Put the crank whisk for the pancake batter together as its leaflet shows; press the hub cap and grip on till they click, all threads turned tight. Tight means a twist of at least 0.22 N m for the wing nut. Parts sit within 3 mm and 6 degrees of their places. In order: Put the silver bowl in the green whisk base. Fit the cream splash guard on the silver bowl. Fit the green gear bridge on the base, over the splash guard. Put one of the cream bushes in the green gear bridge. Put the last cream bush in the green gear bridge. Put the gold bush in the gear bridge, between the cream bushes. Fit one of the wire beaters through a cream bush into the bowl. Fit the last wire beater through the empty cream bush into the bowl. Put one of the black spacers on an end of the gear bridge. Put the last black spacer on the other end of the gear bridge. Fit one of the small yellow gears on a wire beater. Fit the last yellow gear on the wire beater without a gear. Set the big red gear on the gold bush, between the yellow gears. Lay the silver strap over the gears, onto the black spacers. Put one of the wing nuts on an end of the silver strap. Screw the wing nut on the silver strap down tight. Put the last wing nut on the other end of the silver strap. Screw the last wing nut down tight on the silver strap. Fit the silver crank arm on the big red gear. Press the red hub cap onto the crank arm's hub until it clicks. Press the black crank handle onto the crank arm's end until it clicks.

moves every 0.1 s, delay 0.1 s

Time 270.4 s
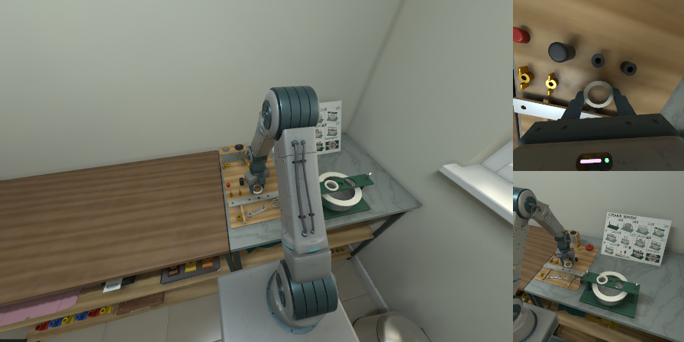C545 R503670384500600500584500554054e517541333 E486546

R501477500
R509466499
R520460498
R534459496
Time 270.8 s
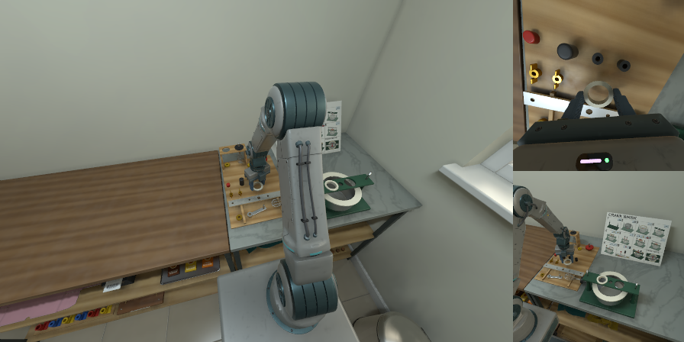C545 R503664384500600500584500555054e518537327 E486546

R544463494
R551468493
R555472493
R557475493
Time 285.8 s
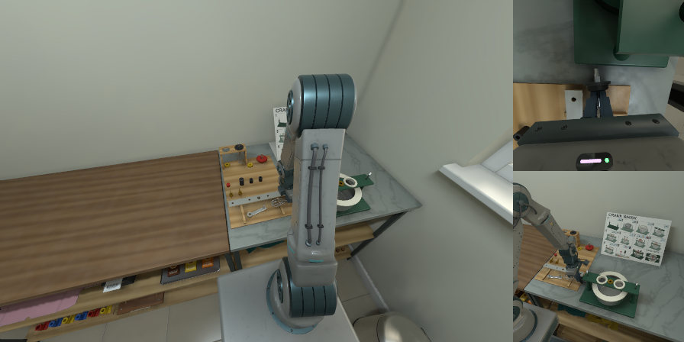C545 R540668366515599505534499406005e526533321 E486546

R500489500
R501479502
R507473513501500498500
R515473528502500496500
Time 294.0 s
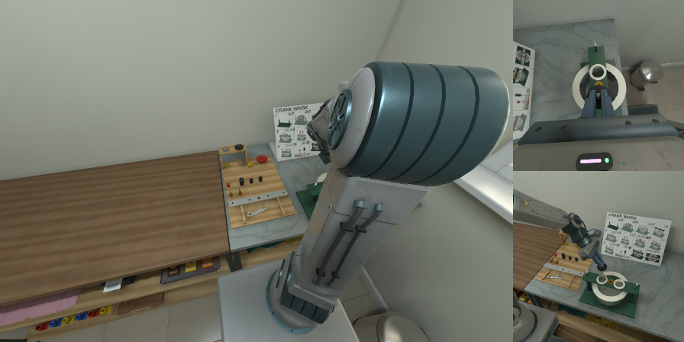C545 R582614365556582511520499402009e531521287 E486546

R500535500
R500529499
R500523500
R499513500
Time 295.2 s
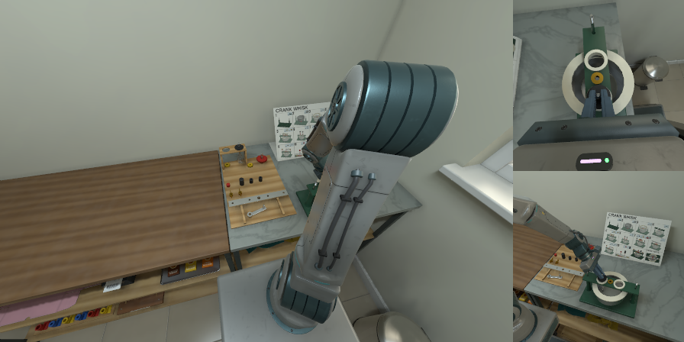C545 R582634365556582511520499402009e535523298 E486546

R500505500
R500505499
R499504500
R499504500
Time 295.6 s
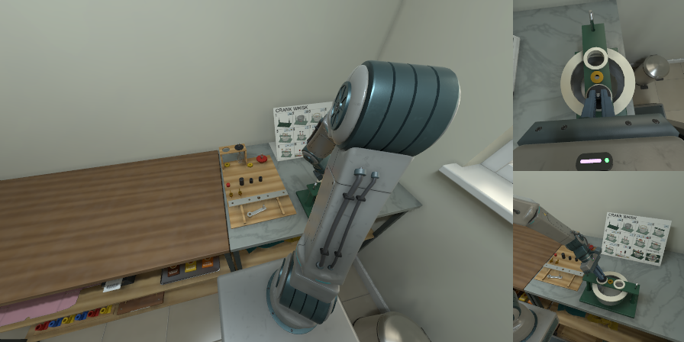C545 R582635365555583511520499402009e537524299 E486546

hold
hold
hold
R500500500500500500512
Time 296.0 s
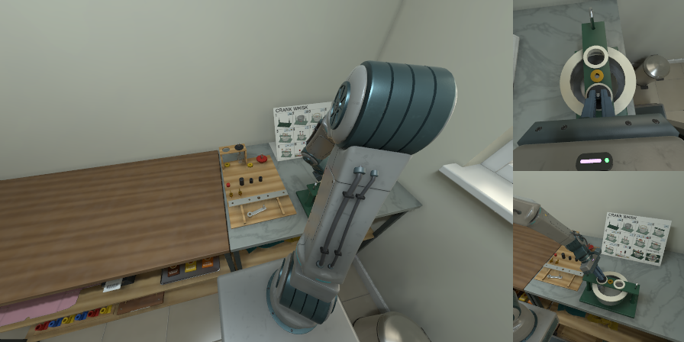C545 R581637365556582511520499402009e537524300 E486546

hold
hold
hold
R497495499
R491486498
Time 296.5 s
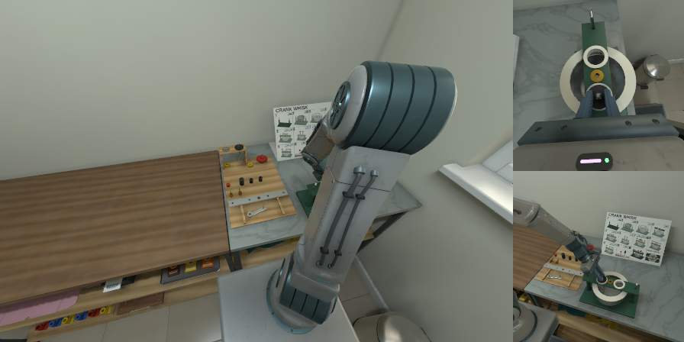C545 R581637365556582511520499402021e537524300 E486546

R481480502
R470480511
R461484523
R455488532
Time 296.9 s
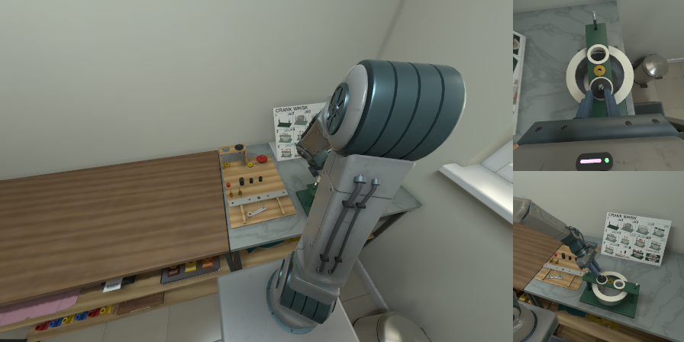C545 R574630367556582511520499402021e534522296 E486546

R451491536499500504505
R449494537498500510500
R448496538497499515500
R447498539496499517500
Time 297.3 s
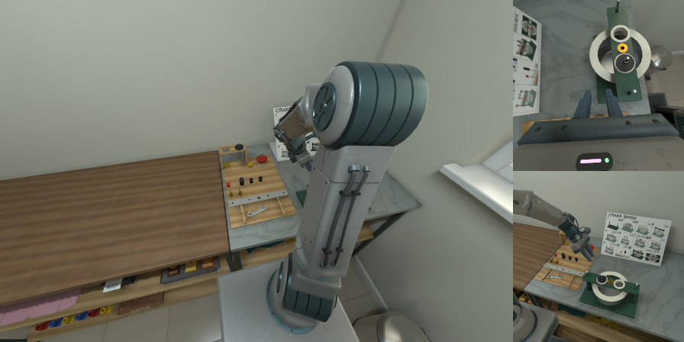C545 R555626381550586510520499402026e532525303 E486546

R447498539496499517500e507514534
R447499539496499517500e508517535
R448499538496500518500
R448499538496500518500
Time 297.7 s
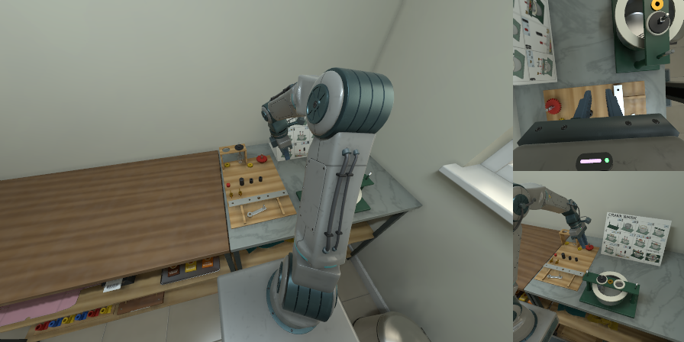C545 R535625395532595506522499402026e534531317 E486546

R447499539497499517500
R447500539497499517500
R447502538496499518500
R447503538496500518500e496539542
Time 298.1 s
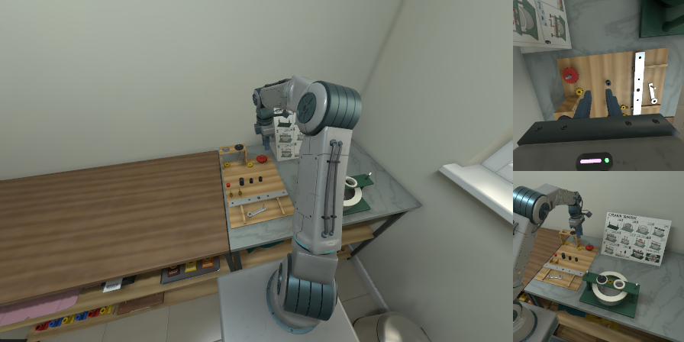C545 R511624414504600500523499403026e534541333 E486546

R449504537497500517500e493543540
R451506535497500516500
R459511528498499513500
R473515516499500509500
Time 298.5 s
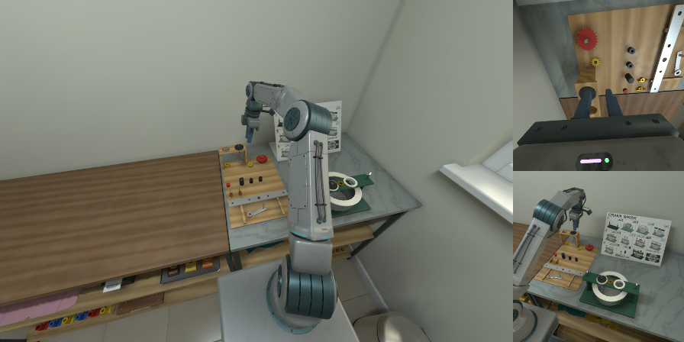C545 R492626427483598495523499403026e531559350 E486546

R486513506500500505500
hold
R499501501
hold
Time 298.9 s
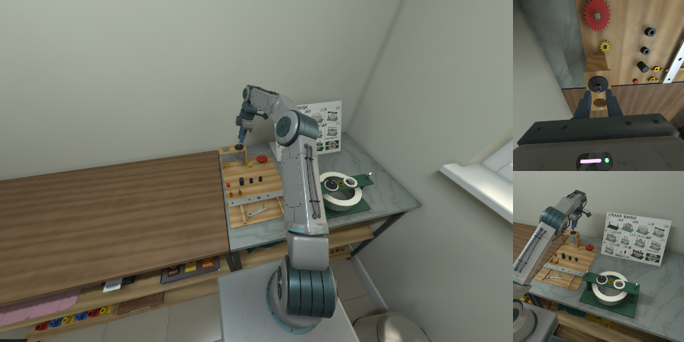C545 R481631433472596493524500403026e528566355 E486546

hold
R499506499500505500500
R497511499499508500500
R495514499499506500500
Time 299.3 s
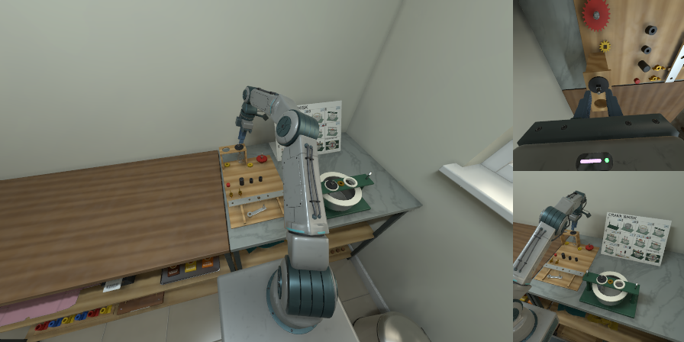C545 R481632433472596494520500402026e528566355 E486546

R494515499500503500500
R495515499
R497512499
R499508500
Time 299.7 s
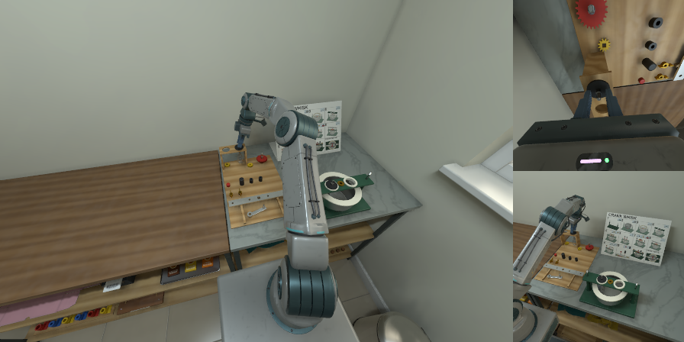C545 R479638433472596495516500401026e528566355 E486546

R500503500500500500474
hold
hold
hold
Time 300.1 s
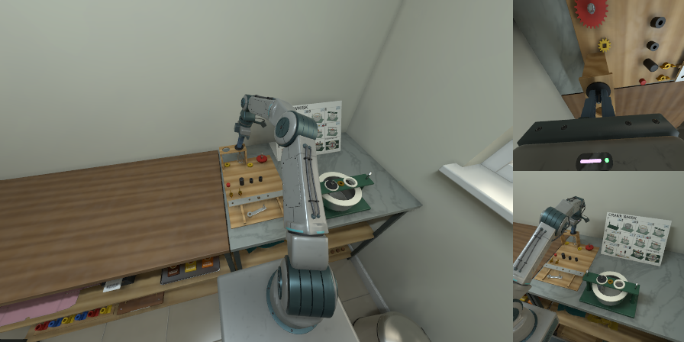C545 R479640433472596495516500401009e528567355 E486546

R500498500
R500486500
R500473500
R500464500
R500462500
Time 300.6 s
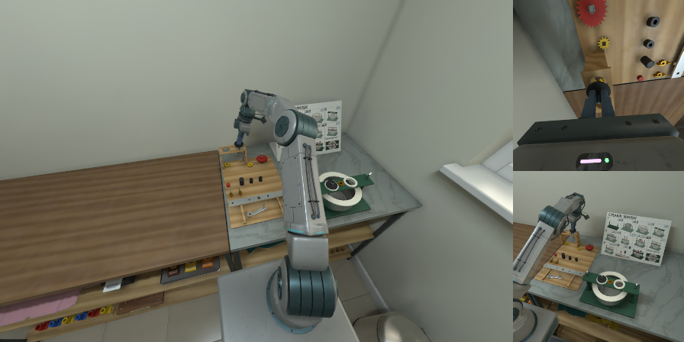C545 R479632433472596495515500401009e527565355 E486546

R500461500
R499461499
R500461499
R502463499
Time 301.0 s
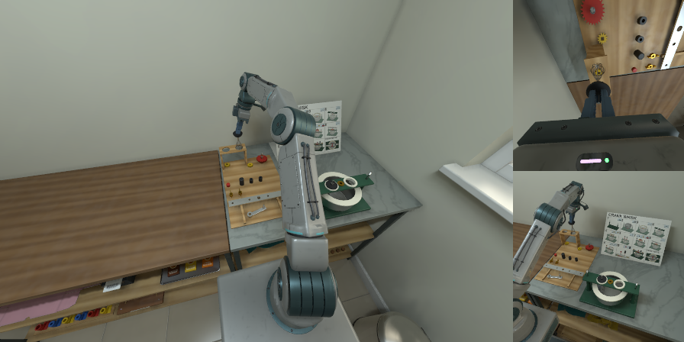C545 R479618433472596495516500401009e525562353 E486546

R514470493e510490494
R529478486500499500500e525478485
R545484479
R552488474
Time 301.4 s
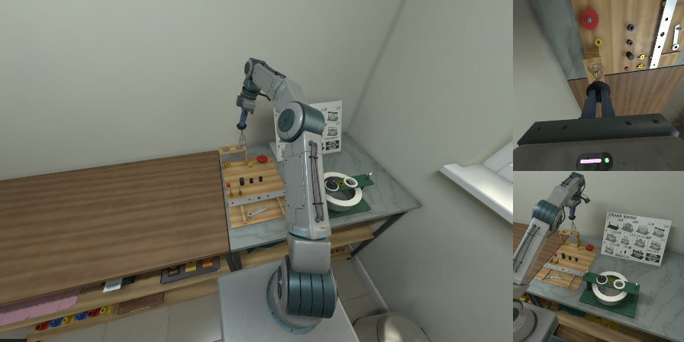C545 R487605429472596495516500401009e528558349 E486546

R555492472
R556493472499499500500
R557495472
R556496472
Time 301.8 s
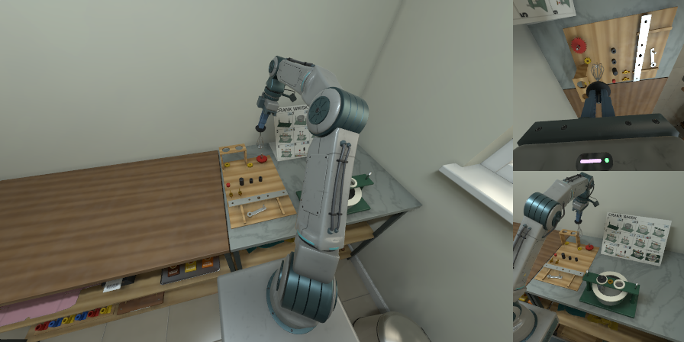C545 R509602417471596495517500401009e542545336 E486546

R556497472500499500500e524484469
R556497473e522487471
R556498473e519488472
R555498472499499500500
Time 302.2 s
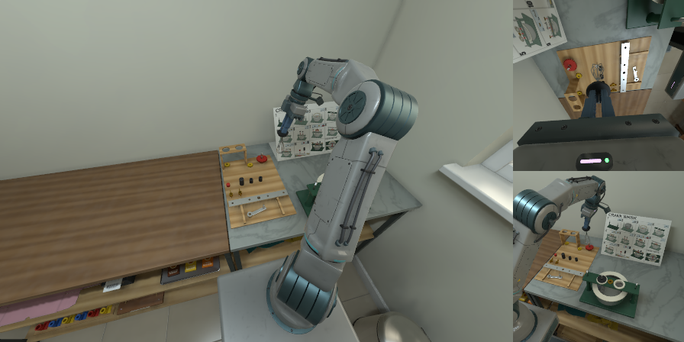C545 R533600405471595495518500402009e552537322 E486546

R555499472
R556499473
R557500473500499500500
R556500472
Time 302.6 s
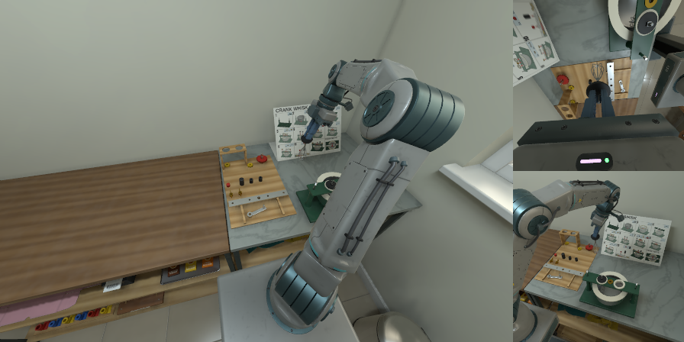C545 R556600394470595494518500402009e558533312 E486546

R556501472
R556502472499499499500e516501485
R556503472
R555504473
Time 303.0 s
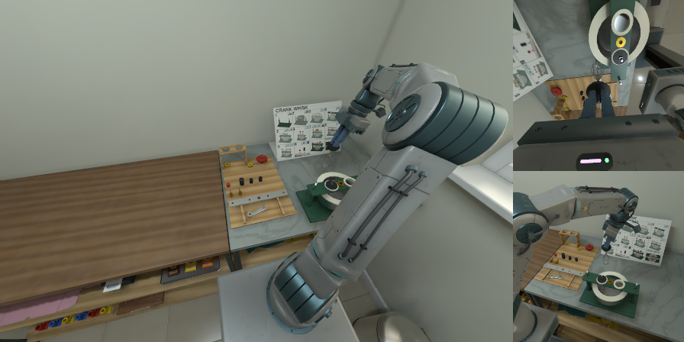C545 R579601382471595494520500402009e563532305 E486546

R553507474500499500500
R548510476
R533513484
R517514492
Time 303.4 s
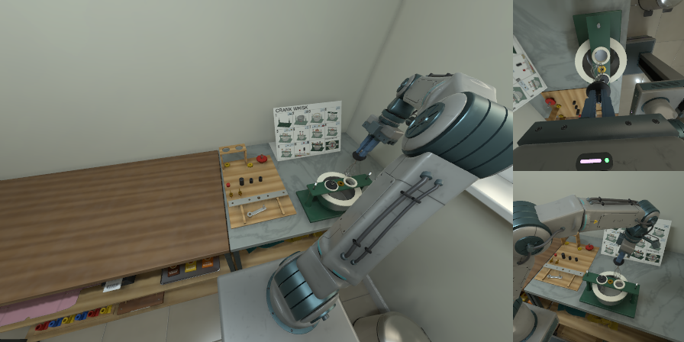C545 R599604371470595494521500402009e570534301 E486546

R505510497
R501504499
hold
hold
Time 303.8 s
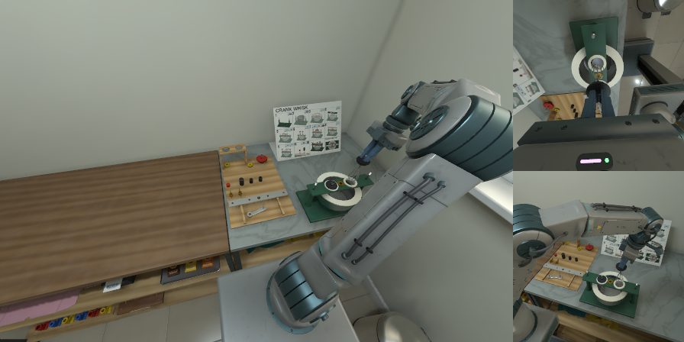C545 R602607369471595493521500402009e572535301 E486546

hold
hold
R500505500
R500511500
R500518500
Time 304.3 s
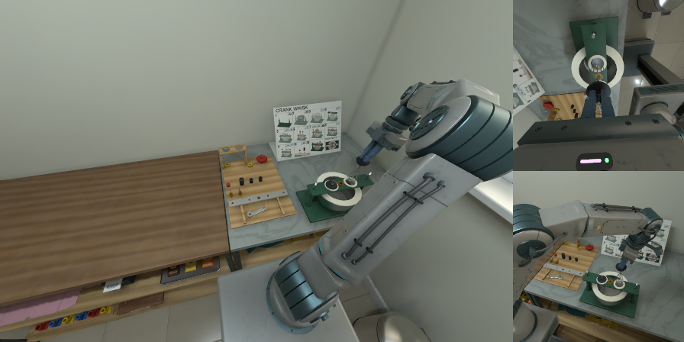C545 R602609369471595493521500402009e572535301 E486546

R500522500e507504500
R500528500e509506501
R500533500e510507503
R501535500
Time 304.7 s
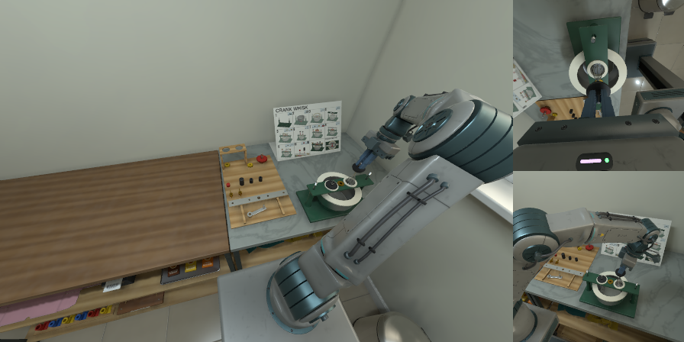C545 R602619370471595493521500402009e575537301 E486546

R500534500
R500530499
R500522500
R500512500
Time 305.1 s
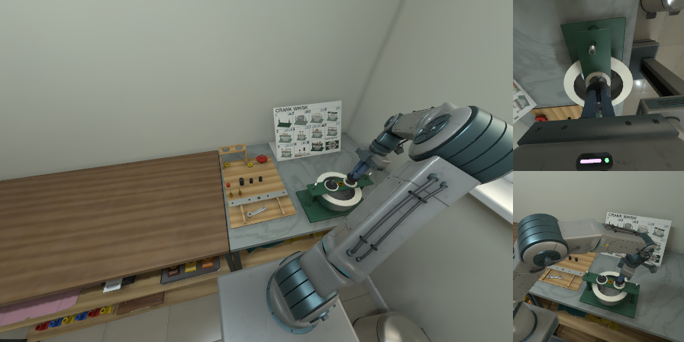C545 R602632369471595493521500402009e579540303 E486546

hold
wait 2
R500500500
R499502500
R499503499
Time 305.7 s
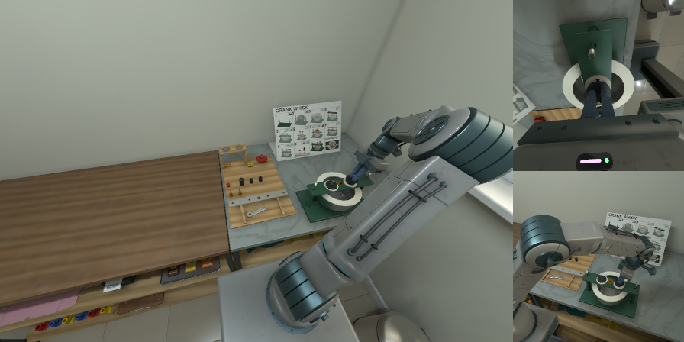C545 R602634369471595493521500402009e579541304 E486546

R500504500
R500504500
R500505500
R500505500
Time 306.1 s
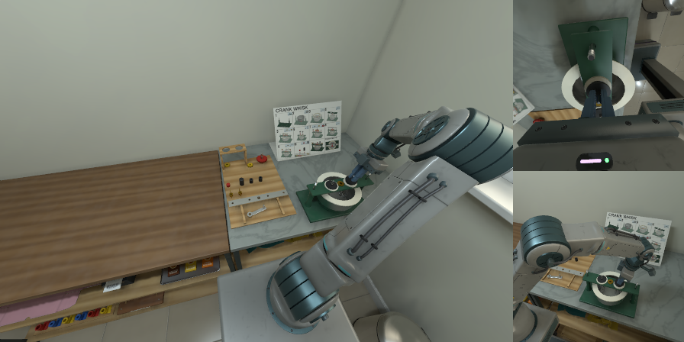C545 R602636369471595493521500402009e580542304 E486546

R500504500
R500503500
hold
hold
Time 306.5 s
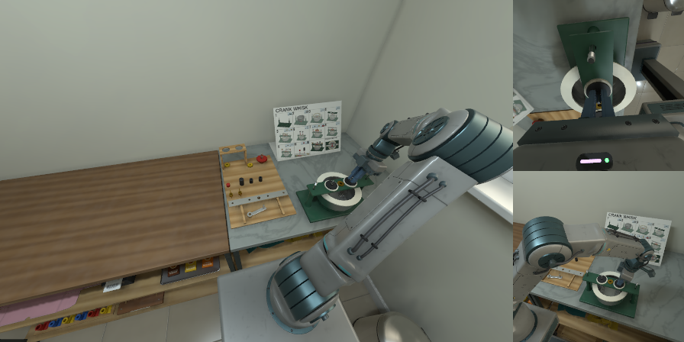C545 R602638369471595493521500402009e580542305 E486546

hold
R500500500500500500512
hold
hold
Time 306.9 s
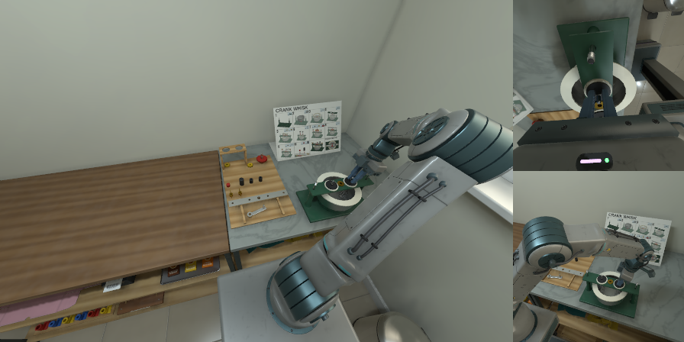C545 R602638369471595493521500402014e580542305 E486546

hold
R502494500
R505484501
R500476504500500499500
R487474508501500498500
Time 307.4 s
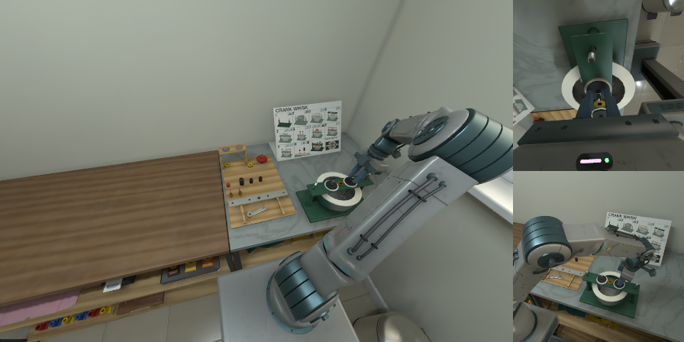C545 R603636369471595493521500402021e580542304 E486546

R469480513501500497500e481487498
R453492516501500496500e477487501
R445502518501500495512e475488505
R441507519501500495500
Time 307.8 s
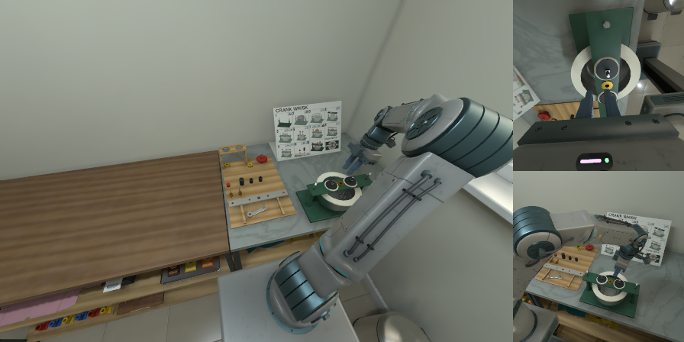C545 R592627375475597494521500402021e572537304 E486546

R442510517501500496500
R442512517501500496500
R443513517501500495500
R442515517501500495500
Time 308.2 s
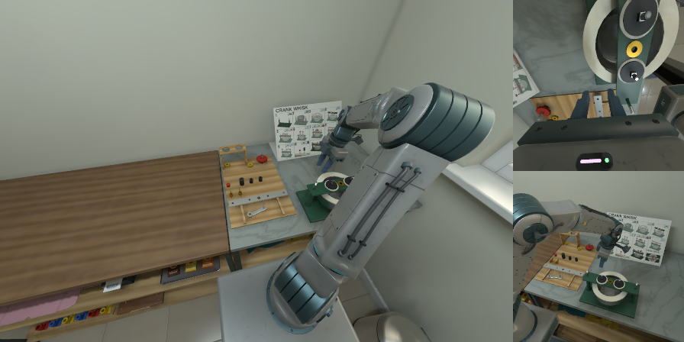C545 R568631382482598496521500402033e562533308 E486546

R443517516501500496500e483502518
R444518516502500496500e484505520
R445519516502501496500
R444520516501500496500
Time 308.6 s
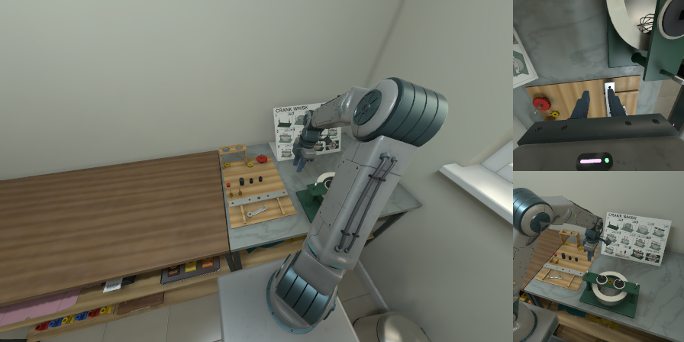C545 R545638389489599497521499402033e554534316 E486546

R445523516501500496500
R446525515501500495500
R449528514502500495500
R454532513502500496500e475519530
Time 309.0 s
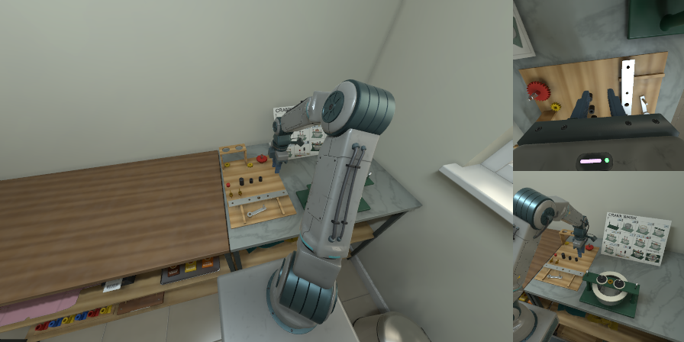C545 R522648396495600498520499402033e544539328 E486546

R467532510501500497500e481519526
R482528505501500498500e488515519
R493518502
R499508499
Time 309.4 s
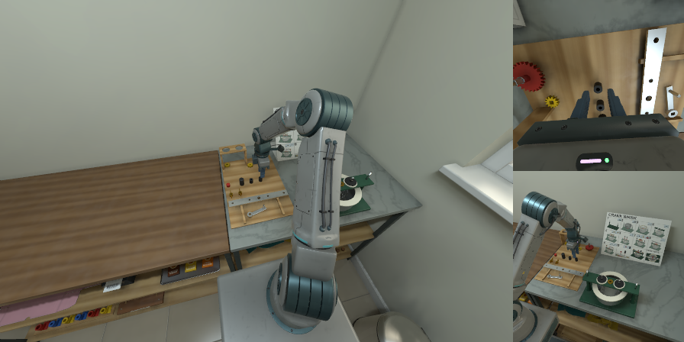C545 R508660401501600499521499402033e536546338 E486546

R501501500
hold
hold
R500500500
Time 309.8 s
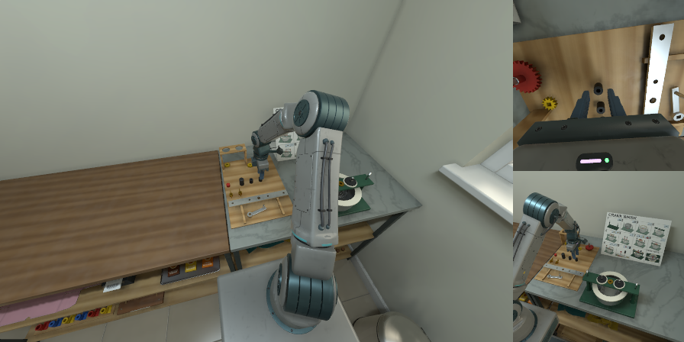C545 R507663401501600500521500402033e535547340 E486546

R500501500
R500508500
R500516500499501500500
R500519500
R500516500500500500500
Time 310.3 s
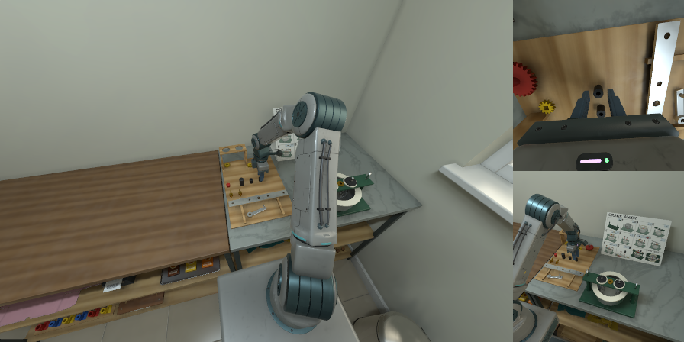C545 R507667401501600499520499402033e535549341 E486546

R500509500
R500503500500500500478
hold
hold
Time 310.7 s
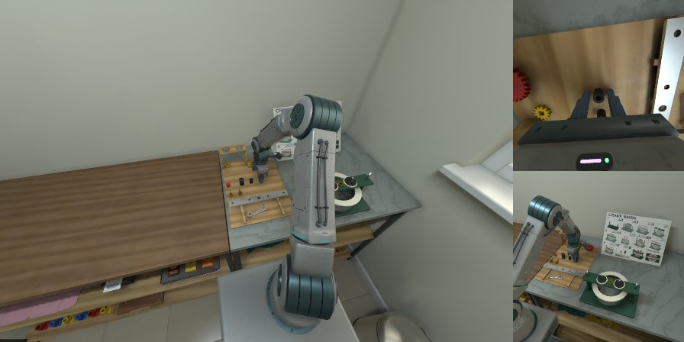C545 R507670401501600499520499402020e534551343 E486546

hold
R500498500
R500488500
R502477498
R512467491
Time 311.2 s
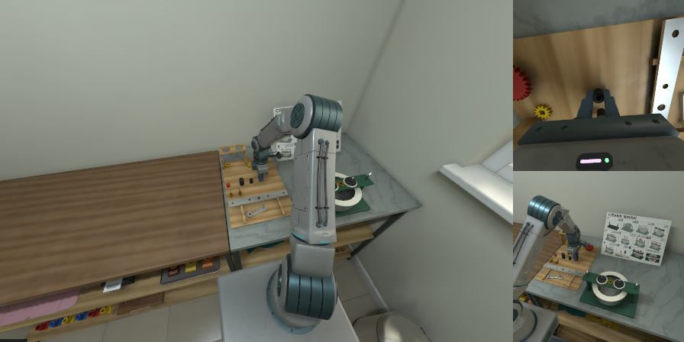C545 R507668401501600499520499402019e534550342 E486546

R524462483
R534459475e519470460
R540460471e519471456
R543462469
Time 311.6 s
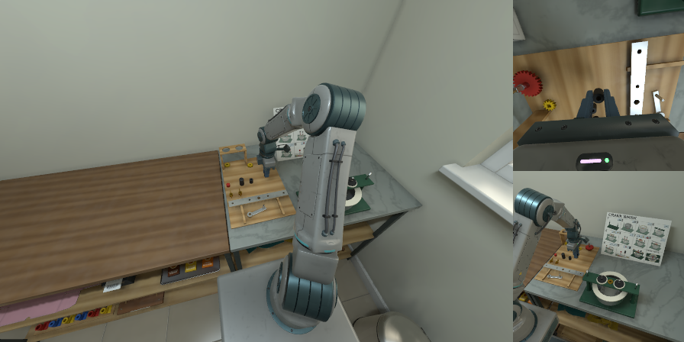C545 R514655396500600500520500402019e539539330 E486546

R544464469
R544466468500499500500
R545467468
R546468467
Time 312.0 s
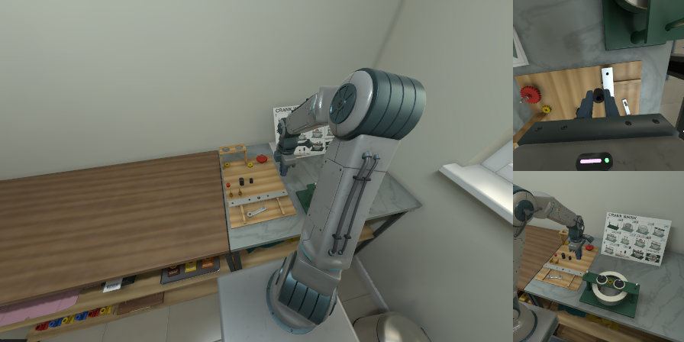C545 R533638381500600500520500402019e543528310 E486546

R546470467
R545474467
R543480469
R531494478
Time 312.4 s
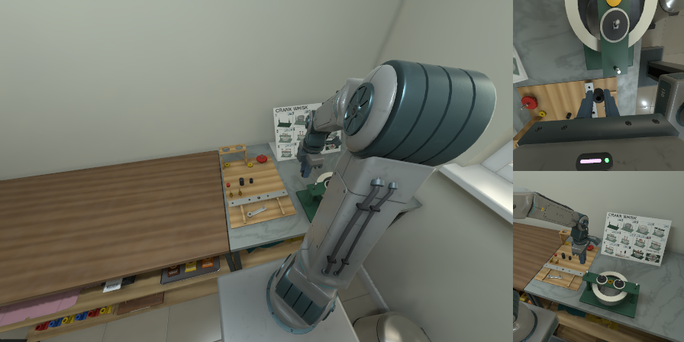C545 R552625368500600500521500402019e539522292 E486546

R517506488
R507509497
R502504499
hold
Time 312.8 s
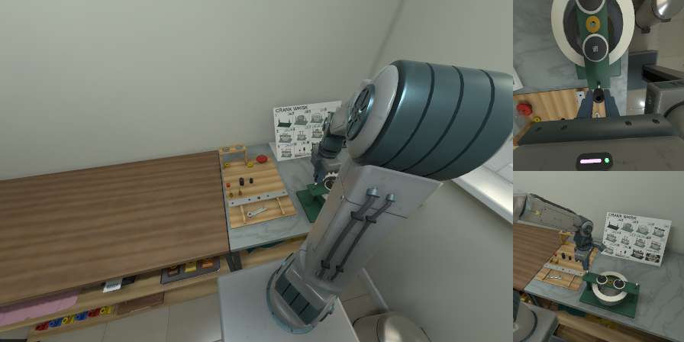C545 R561625361500600500521500402019e538521289 E486546

hold
hold
R500502500499500500500
R500504500
